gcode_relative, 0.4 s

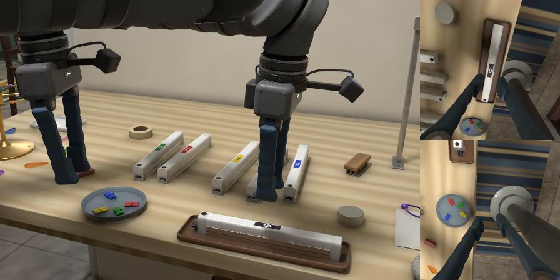R 289 104 129, 9 -5 -99, -47 -88 0, 26. L 558 -4 106, -5 4 -100, -66 -75 0, 27. Camera 261 -555 410, 32 88 -35, 94 -35 0

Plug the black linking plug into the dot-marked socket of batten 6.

M2
